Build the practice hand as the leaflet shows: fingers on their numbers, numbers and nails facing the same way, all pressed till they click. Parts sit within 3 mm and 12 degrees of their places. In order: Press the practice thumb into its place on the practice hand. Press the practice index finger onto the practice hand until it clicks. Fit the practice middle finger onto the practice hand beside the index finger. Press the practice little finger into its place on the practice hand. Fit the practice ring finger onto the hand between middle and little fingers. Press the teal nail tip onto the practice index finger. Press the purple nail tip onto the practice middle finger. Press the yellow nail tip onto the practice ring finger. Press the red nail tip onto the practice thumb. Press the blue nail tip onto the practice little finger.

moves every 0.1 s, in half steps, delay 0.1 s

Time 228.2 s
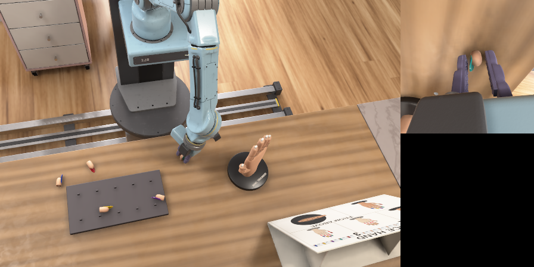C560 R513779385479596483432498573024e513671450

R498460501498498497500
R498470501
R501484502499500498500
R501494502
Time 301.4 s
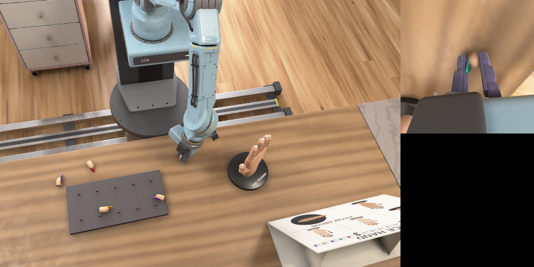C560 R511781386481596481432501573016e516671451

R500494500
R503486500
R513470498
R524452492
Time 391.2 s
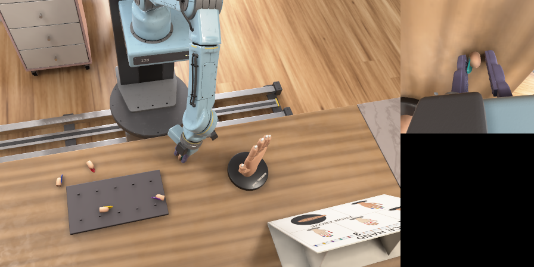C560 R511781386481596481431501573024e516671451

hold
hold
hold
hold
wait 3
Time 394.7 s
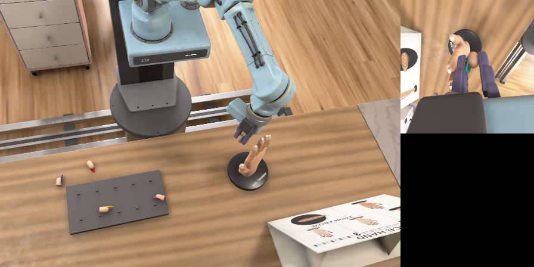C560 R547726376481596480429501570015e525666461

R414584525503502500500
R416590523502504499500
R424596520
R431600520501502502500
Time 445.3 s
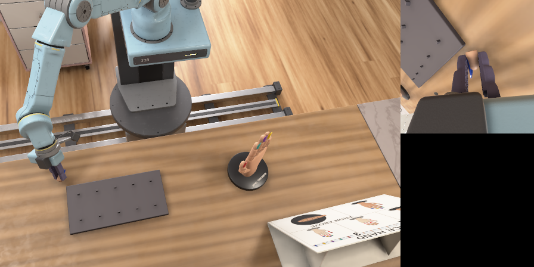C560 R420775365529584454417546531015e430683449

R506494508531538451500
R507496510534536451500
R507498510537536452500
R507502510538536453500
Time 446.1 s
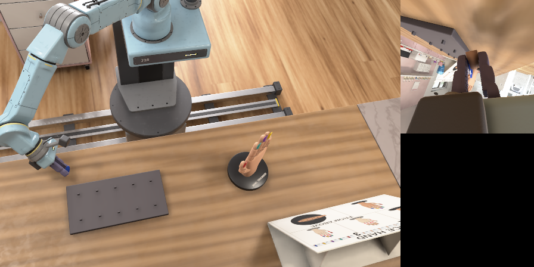C560 R423774368565570470491546589015e427697443

R505506504545526460500
R504510502540522466500
R502516503533516474500
R501514502523510484500
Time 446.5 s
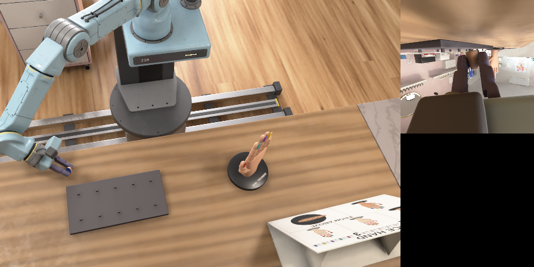C560 R424776369578558477519512597015e424708441

R500514500510506493500
R500510500503502498500
hold
hold
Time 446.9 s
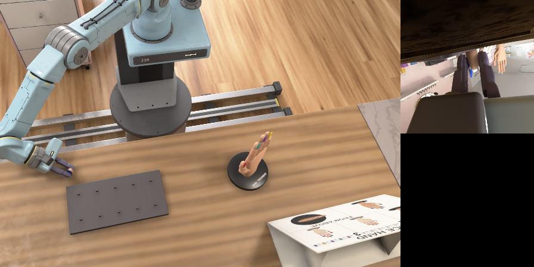C560 R424779369581554479525500597015e424714440

hold
R500502500501500502500
R500504500505500504500
R502506499505500504500
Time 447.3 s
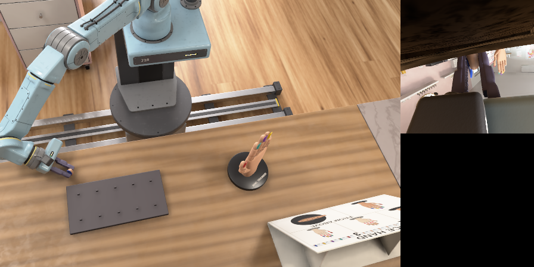C560 R424779369581555480525499597015e424714440

R502510499
R500510500
R500510500
R500500500
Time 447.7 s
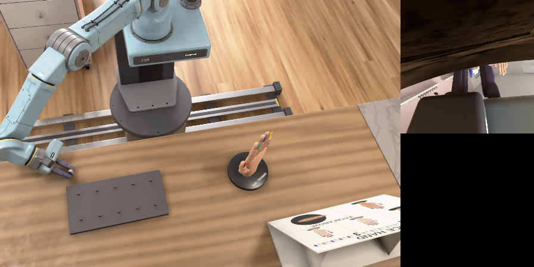C560 R424780369581556481525498597015e424715440

hold
hold
hold
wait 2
R500500500500500500510
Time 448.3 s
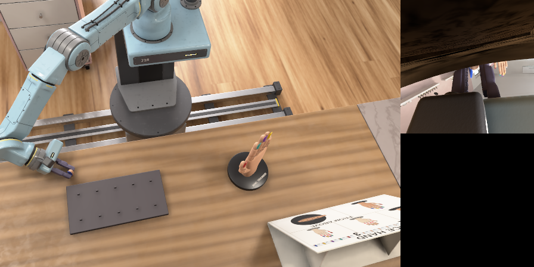C560 R424780369580556481525498597015e424715440

R500500500500500500509
hold
hold
R499500498
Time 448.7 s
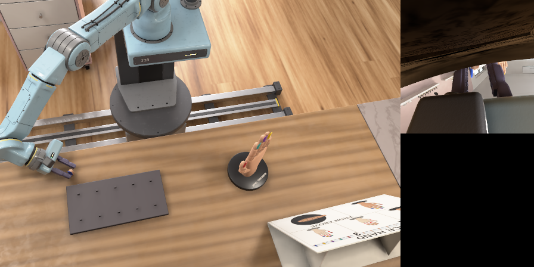C560 R424780369580556481525498597024e424715440

R499500496
R496498495
R492494499501500502500
R487486502501500509500
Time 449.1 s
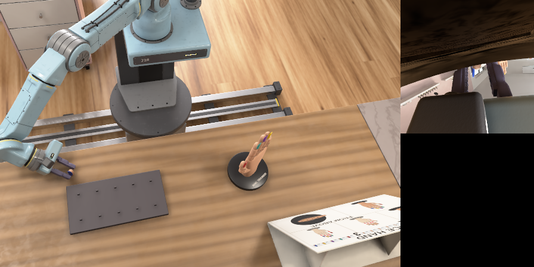C560 R424780369580556481525498597024e424716440

R482478503502498520500
R485474503505498534500
R490474503507496551500
R495472504508496563500
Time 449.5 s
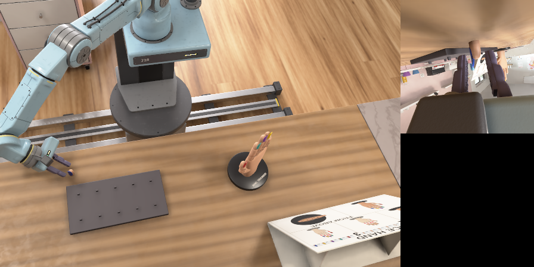C560 R421776369571568483524499597024e427709439

R501470502510494569500
R503474500511494571500
R509482499514494571500
R514490499513494569500
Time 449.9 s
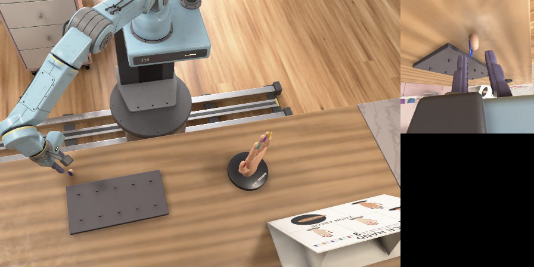C560 R420770369531595491519503598024e447690437

R515502497512494565500
R512508499511496553500
R504512499510496537500
R503510500506498523500
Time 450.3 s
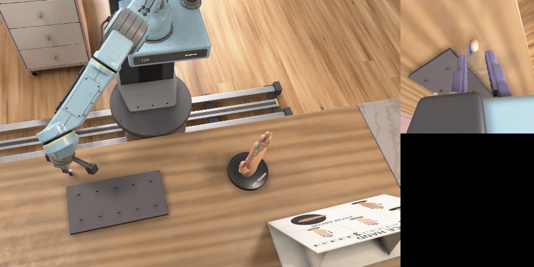C560 R423770369486599500514502599024e470687433

R500506500503500510500
R502502499501500504500
hold
hold
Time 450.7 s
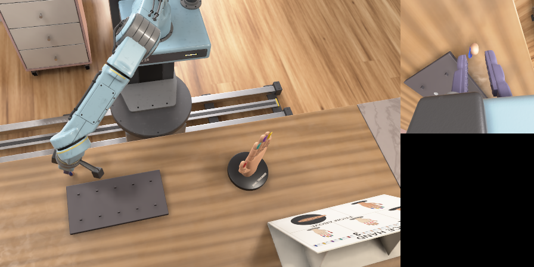C560 R423771369475597503513501599024e476689432

R500506500
R502514499
R500526497500502500500
R500534497
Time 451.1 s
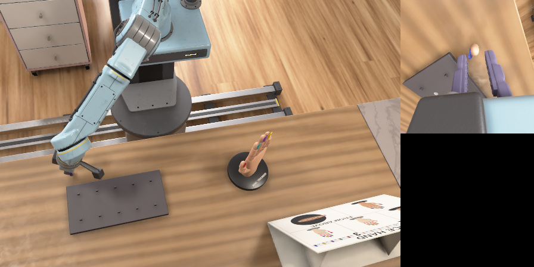C560 R423772369475597503513500599024e476690431

R502536499
R501532502
R501522502
R500512503
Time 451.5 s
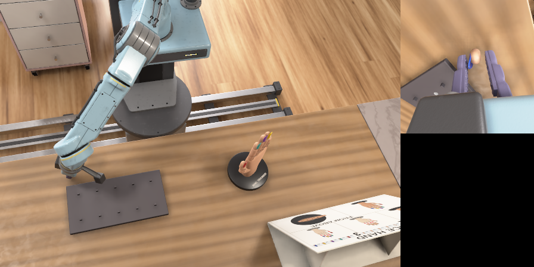C560 R424779369475597503514500599024e476694430

hold
hold
hold
R500500500500500500476
hold
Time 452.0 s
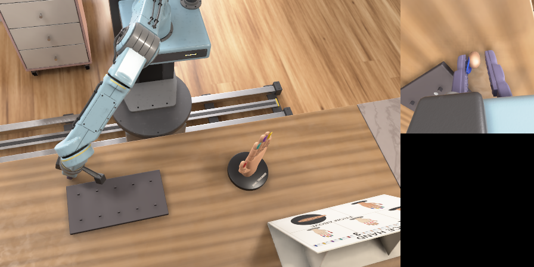C560 R423781369475597503514501599024e476695429

hold
hold
hold
hold
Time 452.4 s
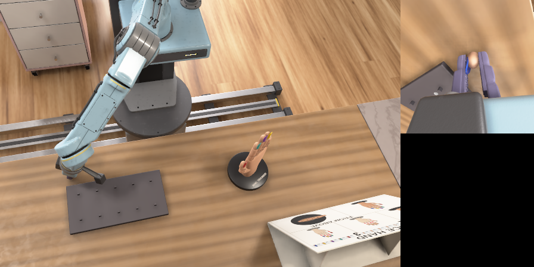C560 R423781369475597503514501599015e476695429

R502498499
R503492500
R510482510499498498500
R523472525499494498500
R544462540500490500500
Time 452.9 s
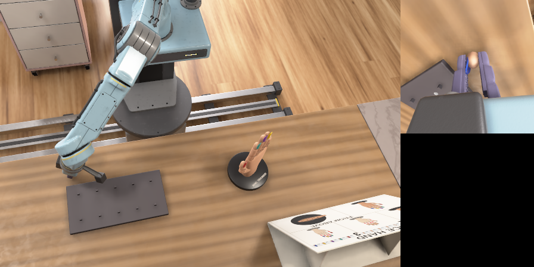C560 R424779370475597503513501599015e477693430

R567458555502486499500
R585454560502482499500
R592452557502480499500
R603450551502480499500
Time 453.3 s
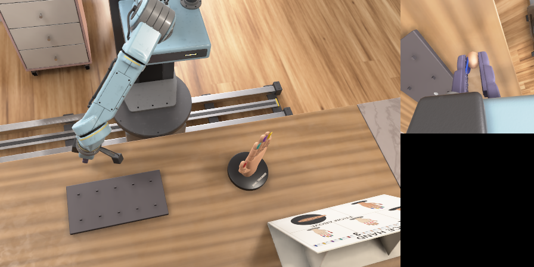C560 R438770380476597500503501600015e487676439

R603452544502480499500
R608452538502480499500
R608452533502482499500
R611450528502480499500
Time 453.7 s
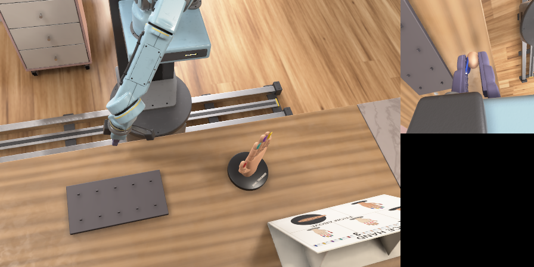C560 R460760390477597496488501599015e500662452

R610452527500480500500
R610454522500480500500
R613452520500480500500
R615452516500480500500
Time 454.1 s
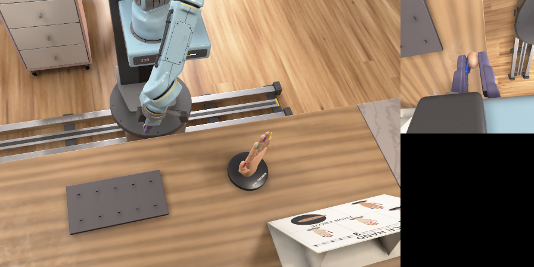C560 R484749396478597493473501596015e511653466

R613456513500480500500
R616458510500480500500
R619458508500480500500
R616460503500480500500
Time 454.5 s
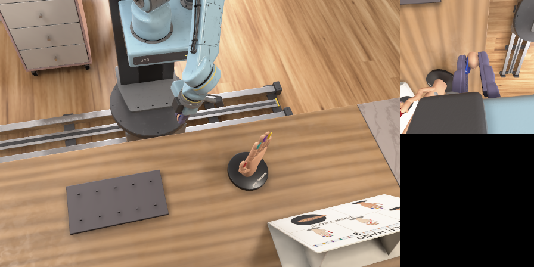C560 R510739399479597490458501591015e519650476

R618460499500480500500
R615464496500482500500
R619468491500480500500
R618474482498480501500
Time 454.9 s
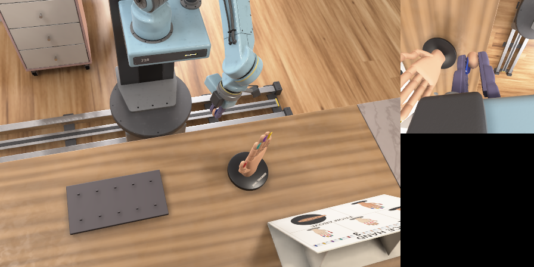C560 R536730399481597487446500584015e526652480

R618478472498480501500
R605488469498482501500
R584500467498484501500
R563506472499488498500
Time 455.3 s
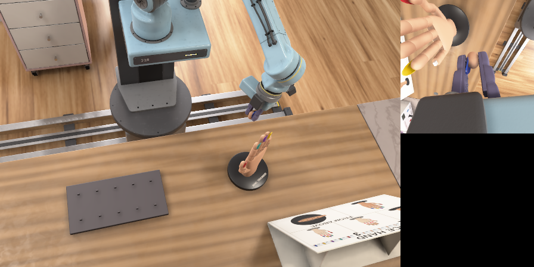C560 R561725394481597484434500575015e536662476

R538510480499494498500
R516508491
R505504496
hold
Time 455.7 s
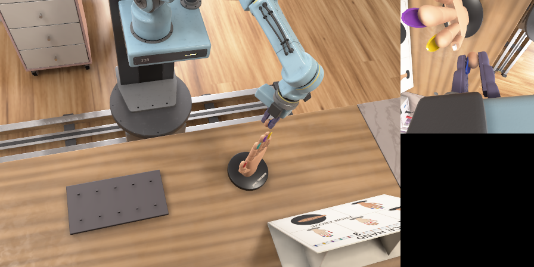C560 R570727390482597482430500571015e540670470

hold
hold
R503500488501502502500
R508502477501504502500
R509508469503506500500
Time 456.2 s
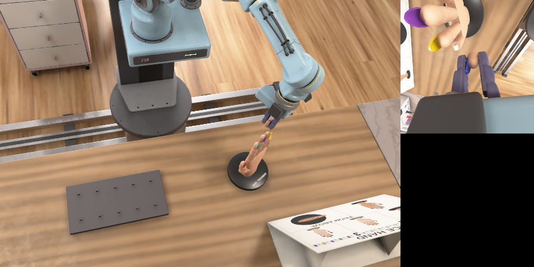C560 R571727389482597482430500572015e540671469

R509510471503506500500
R506516478501504502500
R503518490501502502500
R502512499
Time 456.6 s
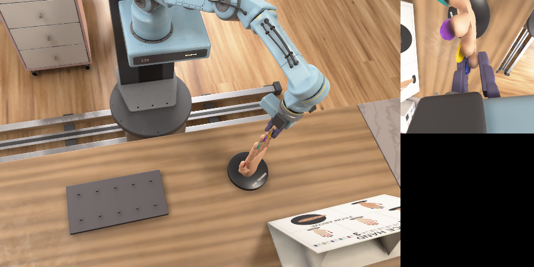C560 R573729383480597485433498574015e541681462

R500510500
hold
hold
hold
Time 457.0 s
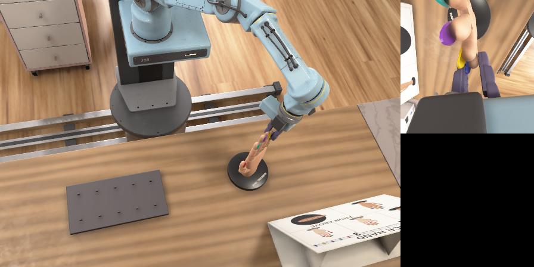C560 R572731383480597485433498574015e541682461

R503510500
R503516500
R503518500
R503516500
R503514500
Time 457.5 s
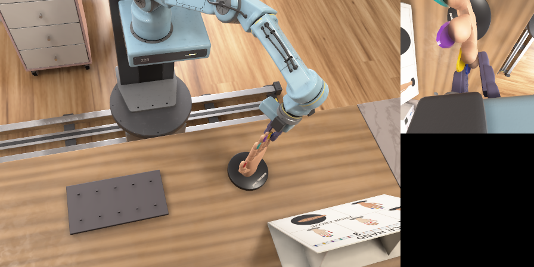C560 R573732383480597485433498574015e541682461

R503514500
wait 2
R502502499
R503504500
hold
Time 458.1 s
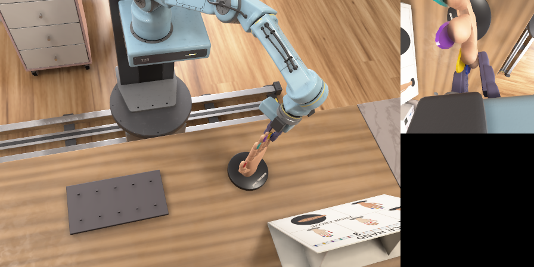C560 R573732383480597485433498574015e541682461

hold
R500500500500500500500
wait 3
R502500499500500500510
R502500499500500500509
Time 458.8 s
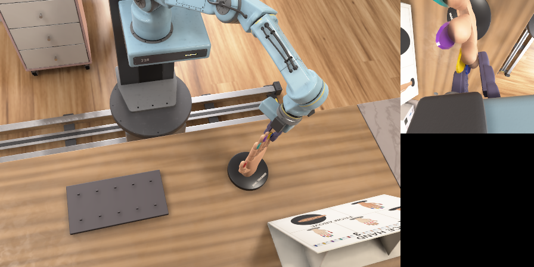C560 R572732383480597485433498574015e541682461

hold
hold
hold
R502500499
R505500496
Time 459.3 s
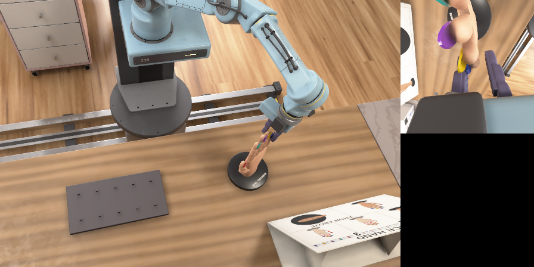C560 R573732383480597485433498574024e541682461

R505494496
R502486499
R501466502
R504448505
